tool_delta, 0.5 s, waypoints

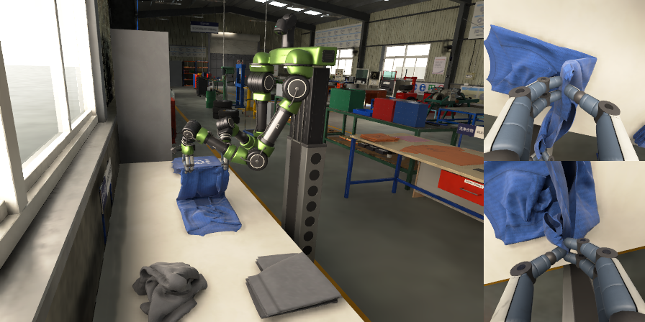R -74 524 1637, 0 100 0, -10 0 100, 0, tips 0 -5 141, 12 7 144, -12 5 143. L -265 523 1580, 0 100 0, -49 0 87, 0, tips 0 7 142, 12 -11 145, -12 -9 145. Base. Camera 746, 1 28 96, 100 -3 0

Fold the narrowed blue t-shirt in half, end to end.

R500499500501500500501t500520488i500481490m500484491 L500499500500500500499t500479488i500521490m500520490 B500608501
